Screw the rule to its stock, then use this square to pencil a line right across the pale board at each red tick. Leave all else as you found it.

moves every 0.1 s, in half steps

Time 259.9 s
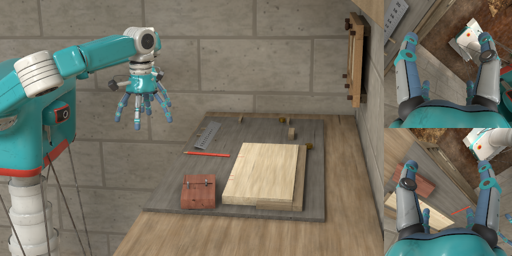C516 R465607643500600500514500599126t500427623i572500623m500572623r428500623e409565599 L461618725500600500488500401126t500573623i573500623m500427623r427500623e456581794

R498498500 L498498500
B504500495
B515500483
B530499465
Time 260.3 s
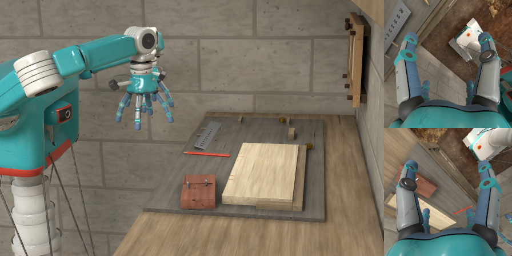C516 R467606639500600500517500599126t500427623i572500623m500572623r428500623e410565598 L465617721500600500485500401126t500573623i573500623m500427623r427500623e460581792

R503500496 L503500496 B542498448
B551496438
R498498498 B557494436
B558493444
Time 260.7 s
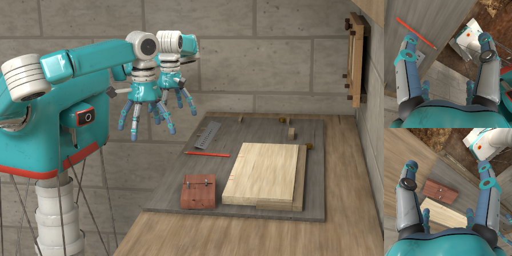C516 R470607614500600500537500593126t500427623i572500623m500572623r428500623e406565586 L485618695500600500464500407126t500573623i573500623m500427623r427500623e493581767

B553492455
B545490469
B533489486
R499494504 L497496504 B519487504
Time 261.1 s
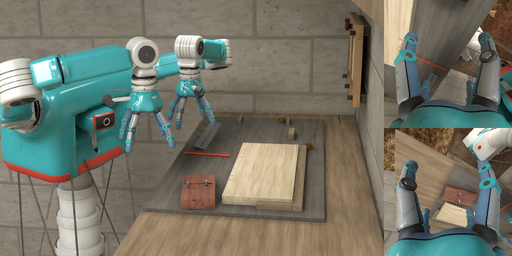C516 R471607596500600500551500586126t500427623i572500623m500572623r428500623e402566578 L498618674499600501451500413126t500573623i573500623m500427623r427500623e518581741

hold
L497494506
hold
hold
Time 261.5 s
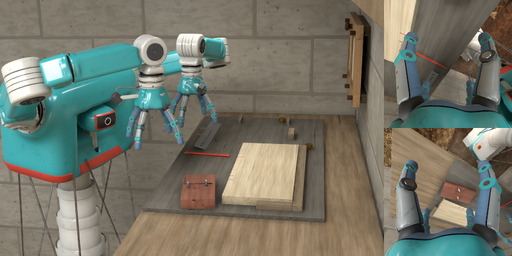C516 R475607599500600500547500588126t500427623i572500623m500572623r428500623e408565577 L499617678500600500455500411126t500573623i573500623m500427623r427500623e518581745

hold
hold
hold
hold
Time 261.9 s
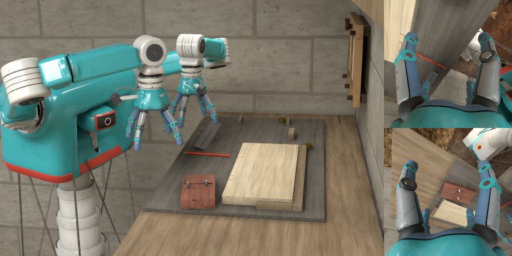C516 R475607599500600500547500588126t500427623i572500623m500572623r428500623e407565578 L499618678500600500454500411126t500573623i573500623m500427623r427500623e518581745

hold
hold
Ri502500499r498500499 B500500500
Ri508500496r492500496
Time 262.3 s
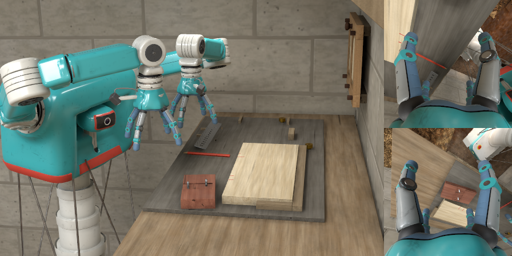C516 R474607599500600500547500588126t500427623i573500623m500572623r427500623e406565578 L498618678500600500454500411126t500573623i573500623m500427623r427500623e517581745

Ri516500491r484500491
Ri516500491r484500491
R504500499i515500490r485500490
Ri511500492r489500492
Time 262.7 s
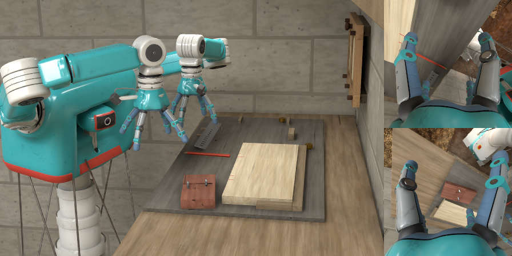C516 R475607599500600500547500588126t500427623i591500613m500572623r409500613e407565578 L499618677500600500454500411126t500573623i573500623m500427623r427500623e518581745

L496496502
hold
L500498502
R503502506500490500500t500502501m500497501 L504498514
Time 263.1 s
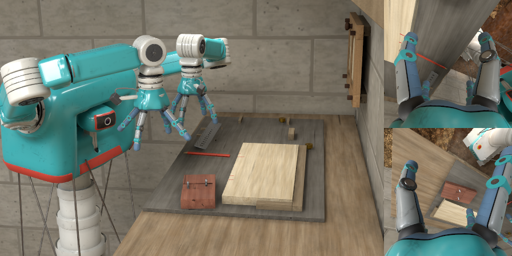C516 R475607599500600500547500588126t500427623i596500608m500572623r404500608e407565578 L499618678500600500454500411126t500573623i573500623m500427623r427500623e518581745

R510510513500472500500t500508503i498500501m500488504r502500501 L514496530e504482534
R523522521500448500500t500503501i499500500m500496502r501500500 L529496553e508478560
R532532530500426500500t500507502i498500501m500489503r502500501 L540496576
R537538536500414500500t500511502i496500503m500483503r504500503 L548498591
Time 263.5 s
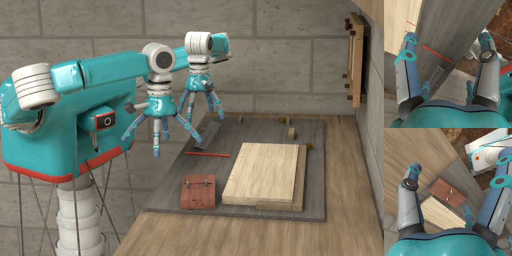C516 R481613604499600500505500600115t500435626i594500610m500563627r406500610e413569579 L506618691500600500454500411126t500573623i573500623m500427623r427500623e520578757

R541540537500406498500t500512502m500481502 L553498598
R541544537500402498500t500492497i502500499m500511496r498500499 L553498602
R541544537500404500500i503500498r497500498 L553496602
R541544537500404500500i504500497r496500497 L555496600
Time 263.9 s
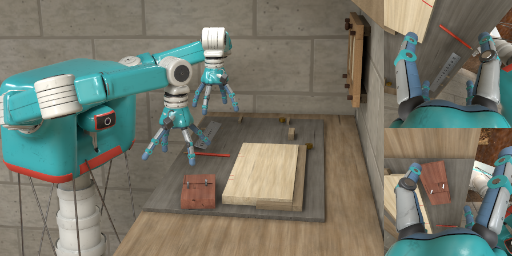C516 R490623612499600500438500578121t500431624i595500610m500566625r405500610e423575582 L518618713500600500454500411126t500573623i573500623m500427623r427500623e519581780

R541542537500402498500m500508497 L555498600
R539542537500406498500 L553498598500500500500
R537538536500412500500 L548496591e466496579
R530534526500428500500 L540496574
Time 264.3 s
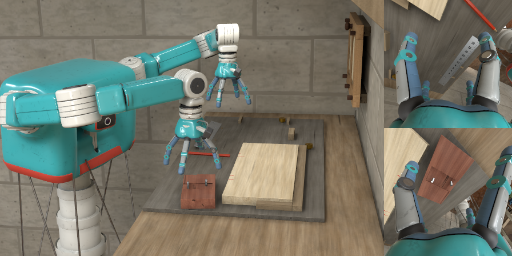C516 R499632620499600500402499521126t500429623i597500608m500570623r403500608e433583588 L529618734500600500454500411126t500573623i573500623m500427623r427500623e513581800

R518528518500452498500 L527498551
R509520509500474498500 L514498530
R502510504500490500500 L506496513
R500502500
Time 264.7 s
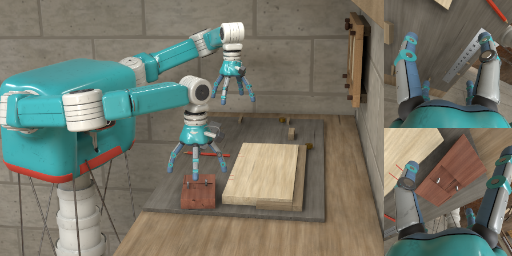C516 R501637622500600499400500504126t500429623i597500608m500571623r403500608e436586590 L532618739500600500454500411126t500573623i573500623m500427623r427500623e509581805

R498500500
hold
hold
hold
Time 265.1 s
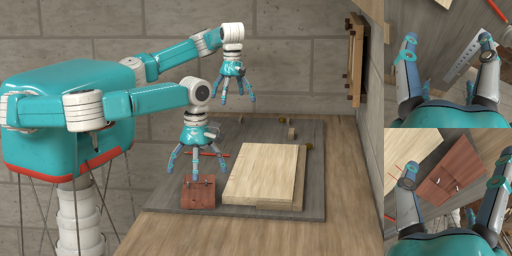C516 R501637621500600499400500504126t500429623i597500608m500571623r403500608e436586590 L532618739500600500454500411126t500573623i573500623m500427623r427500623e509581805

hold
hold
R498494502 L496496501
hold
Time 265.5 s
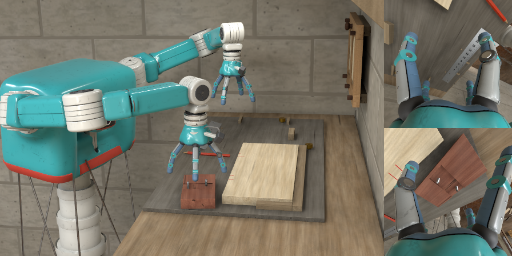C516 R501637622500600499400500505126t500429623i597500608m500571623r403500608e436586590 L532618739500600500454500411126t500573623i573500623m500427623r427500623e509581805

R498494500
R498496500 L498496502
hold
R498500502t500505500m500495500
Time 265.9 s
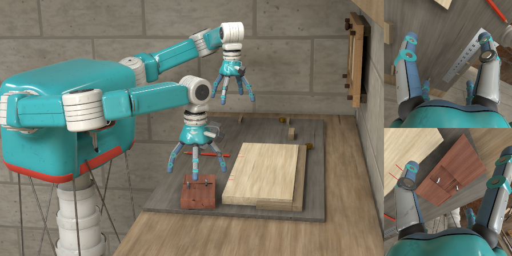C516 R501636622500600499400500505126t500429623i597500608m500570623r403500608e436586590 L531617739500600500454500411126t500573623i573500623m500427623r427500623e509581805

R498516500t500513500m500487500
R500534500500498500500m500488500e500512498
R500546500t500509500m500488500
R498546502t500506500m500488500
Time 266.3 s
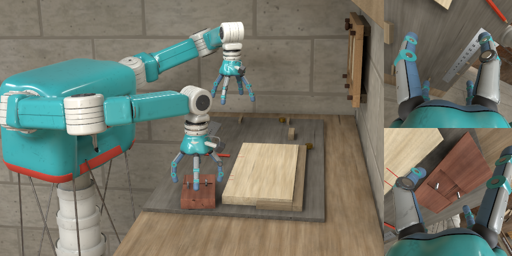C516 R501645621500600499400500504099t500443623i597500608m500556623r403500608e436588590 L531617739500600500454500411126t500573623i573500623m500427623r427500623e509581805

R498538502t500505500m500488500
R500524500t500505500m500488500
R498512500t500506500m500495500
Rt500508500m500499500
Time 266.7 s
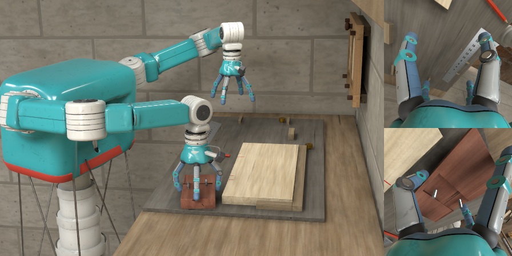C516 R501650622500600499400500504085t500448623i597500608m500546623r403500608e437592589 L531617739500600500454500411126t500573623i573500623m500427623r427500623e509581805

Rt500504500i499500501m500489499r501500501
Rt500518498i497500502m500469492r503500502
Rt500531494i495500505m500452481r505500505
Rt500535492i495500504m500451478r505500504
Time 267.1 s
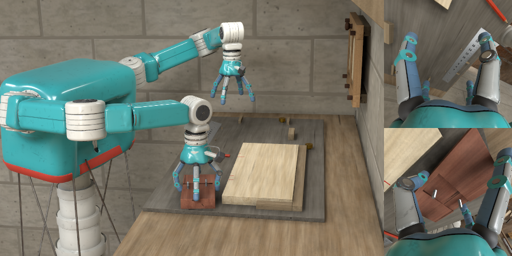C516 R501650622500600499400500504081t500449623i593500611m500544623r407500611e437592589 L531617739500600500454500411126t500573623i573500623m500427623r427500623e509581805

Rt500539489i495500504m500449475r505500504
Ri495500504r505500504
Ri495500504r505500504
Ri494500504r506500504
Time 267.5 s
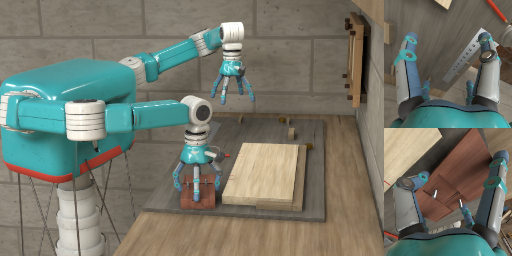C516 R501650621500600499400500504081t500450623i590500614m500544623r410500614e437592589 L531617739500600500454500411126t500573623i573500623m500427623r427500623e509581805

hold
hold
R498480502
R498458502500498500500t500537490m500450476
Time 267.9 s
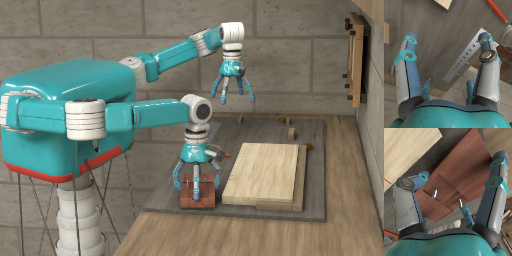C516 R501648622499600499400500503081t500450623i589500614m500544623r410500614e437591589 L532617739500600500454500411126t500573623i573500623m500427623r427500623e509581805

R501434508500486498500
R502424518500470498500
R506446533500440500500
R508478549500414500500
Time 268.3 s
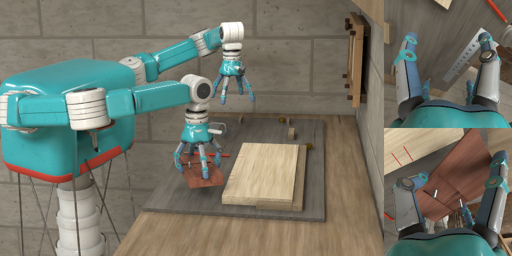C516 R502636627500600500405500470081t500450623i589500614m500544623r410500614e438585592 L531617739500600500454500411126t500573623i573500623m500427623r427500623e509581805

R509494555500404500500
R509496555500402500500
R507494556500400498500
R507494556500400498500
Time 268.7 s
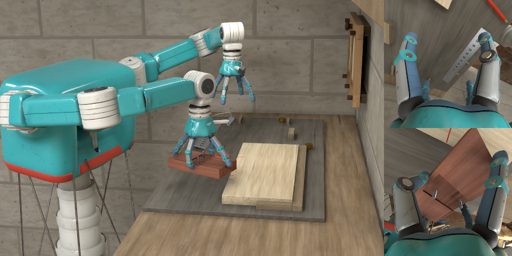C516 R504636639500600500450500413081t500450623i589500614m500544623r410500614e443587598 L532617739500600500454500411126t500573623i573500623m500427623r427500623e509581805

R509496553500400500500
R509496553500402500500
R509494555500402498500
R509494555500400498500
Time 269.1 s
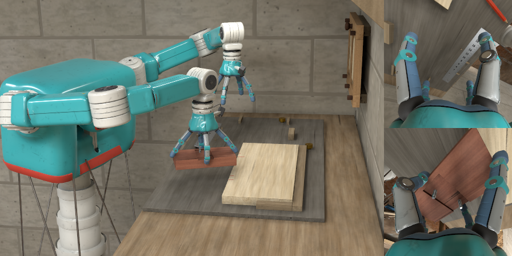C516 R507636651501600500522499403081t500450623i589500614m500544623r410500614e448588606 L532617739500600500454500411126t500573623i573500623m500427623r427500623e509581805

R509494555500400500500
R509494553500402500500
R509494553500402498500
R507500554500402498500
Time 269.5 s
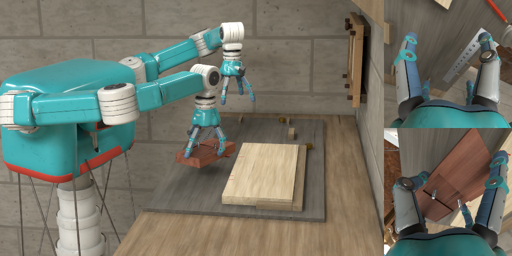C516 R509636662501600500583499444081t500450623i589500614m500544623r410500614e453589615 L532617739500600500454500411126t500573623i573500623m500427623r427500623e509581805

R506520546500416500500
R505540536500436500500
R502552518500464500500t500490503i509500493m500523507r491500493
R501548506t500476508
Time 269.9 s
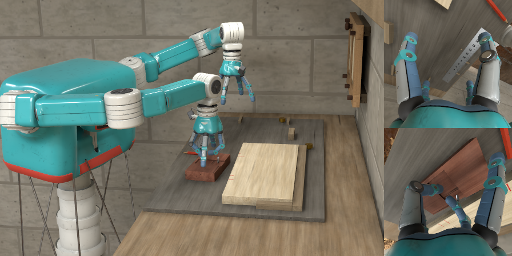C516 R510645669501600500598500480026t500473620i590500614m500512615r410500613e455593621 L532617739500600500454500411126t500573623i573500623m500427623r427500623e509581805

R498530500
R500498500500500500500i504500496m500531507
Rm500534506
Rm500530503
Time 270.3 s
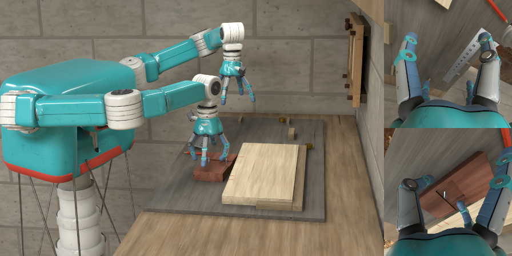C516 R510645669501600500598499481067t500458624i595500609m500539623r404500609e455594621 L532618739500600500454500411126t500573623i573500623m500427623r427500623e509581805

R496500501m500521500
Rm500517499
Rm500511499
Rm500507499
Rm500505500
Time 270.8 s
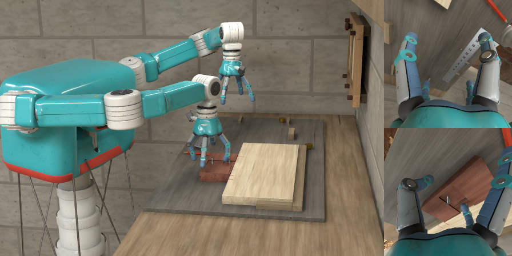C516 R510645669501600500598499481078t500458623i596500608m500549623r404500609e455594621 L531617739500600500454500411126t500573623i573500623m500427623r427500623e509581805

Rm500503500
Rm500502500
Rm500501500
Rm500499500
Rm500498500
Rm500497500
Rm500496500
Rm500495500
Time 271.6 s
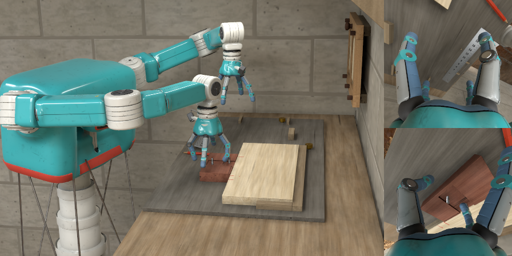C516 R510646669501600500598499481074t500458623i596500608m500546623r404500609e455594621 L531617739500600500454500411126t500573623i573500623m500427623r427500623e509581805

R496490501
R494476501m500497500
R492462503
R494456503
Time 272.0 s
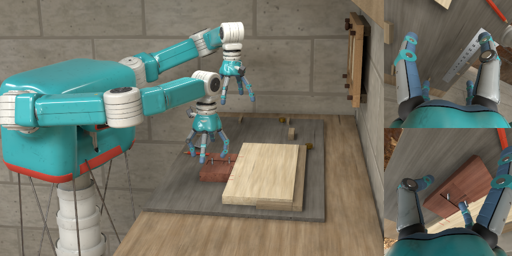C516 R509641669501600500598499481071t500458623i596500608m500542623r404500609e455592620 L531617739500600500454500411126t500573623i573500623m500427623r427500623e509581805

R498462500
R498478500
R498492500
hold
hold
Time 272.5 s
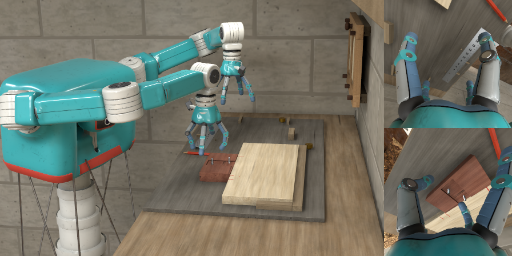C516 R509637669501600500598499481070t500458623i596500608m500542623r404500609e455589621 L531617739500600500454500411126t500573623i573500623m500427623r427500623e509581805

Li501500500r499500500
Li507500497r493500497
Li513500493r487500493
Li519500488r481500488
hold
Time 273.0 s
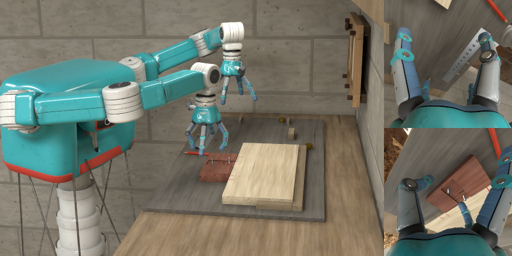C516 R509637669501600500598499481070t500458623i596500608m500542623r404500609e455589621 L531617739500600500454500411126t500573623i585500617m500427623r415500617e509581805

Li511500492r489500492
Li506500495r494500495
hold
hold
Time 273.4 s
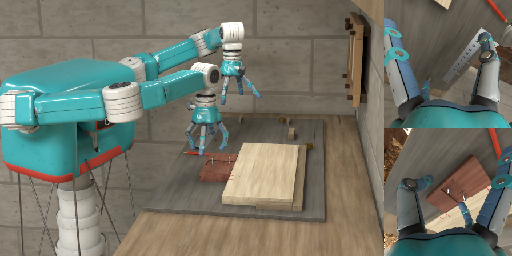C516 R509637669501600500598499481070t500458623i596500608m500542623r404500609e455589621 L531617739500600500454500411126t500573623i595500609m500427623r405500609e509581805

R496474497 L489504507500516502500t500493500m500508500
R490456485 L480514517499536506500t500488500m500512500
R472460451 L469524526497556510500t500489500m500511500
R453474417 L462530533498572514500t500491499m500511499
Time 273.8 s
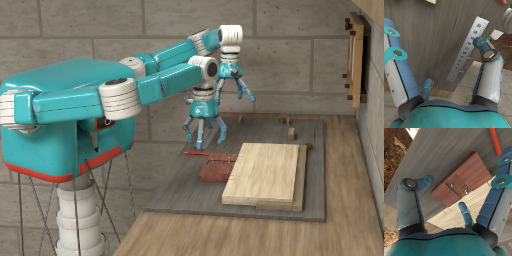C516 R506631664501600500598499481070t500458623i596500608m500542623r404500609e453586616 L528621743495600500434497425110t500562624i596500609m500438624r404500609e507582809

R443484396 L456534536496582517500t500494500m500511500
R440486393 L454536538494588517500t500495500m500511500
R440484393 L453538540490588517500t500495500m500512500
R440484393 L454538538488584518500t500494500m500512500
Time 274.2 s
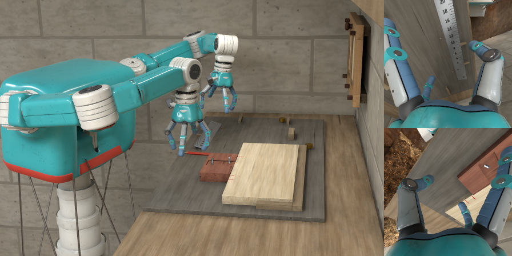C516 R494628641501600500598499481070t500458623i596500608m500542623r404500609e440586594 L518629750483599502403484479090t500555623i596500609m500451623r404500609e502584816

R440484393 L462548531490572515500t500492500m500512500e477502527
R442484394 L473556522493554511500t500492500m500505500e488504516
R445484400 L485552512497528506500t500492500m500505500
R450486410 L495542505498508502500t500492500m500504500
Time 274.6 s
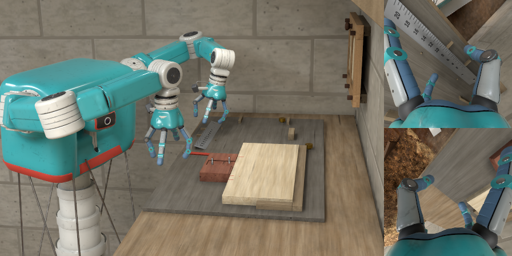C516 R482625618501600501598499481070t500458623i596500608m500542623r404500609e422585578 L511640755476597505405475520071t500545623i596500609m500461623r404500609e499585820

R461490430 L498524502t500491500
R472492453 L500510500t500492499i499500501m500514497r501500501
R487494477 L500502500t500497500i501500500m500501500r499500500
Lt500499500
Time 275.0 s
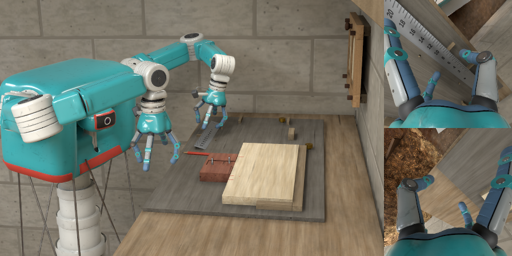C516 R476623606501600501598499481070t500458623i596500608m500542623r404500609e413585573 L511644755476597505405475520053t500536623i596500609m500469622r404500609e499587820

hold
Lt500499500
L498500500t500496500m500505500
L500508502502500500500t500489500i501500499m500511500r499500499
